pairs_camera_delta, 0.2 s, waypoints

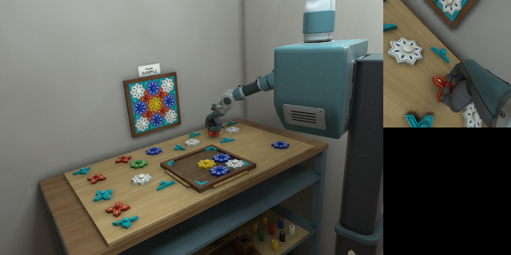R 118 26 1547, 8 95 31, -72 -16 68, 3, tips 18 33 106, 18 60 108, 6 43 65, -9 40 59, -21 40 53. Base. Camera 580, -8 -94 -33

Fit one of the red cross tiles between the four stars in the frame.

position x=-2 y=-13 z=-23 rotation rx=-0.6 ry=-6.7 rz=-2.3 grip=-3 thumb thumb_x=+0 thumb_y=+6 thumb_z=-2 index index_x=+1 index_y=-7 index_z=-4 middle middle_x=+0 middle_y=+0 middle_z=-2 ring ring_x=+0 ring_y=+1 ring_z=-1 little little_x=+0 little_y=+0 little_z=-1
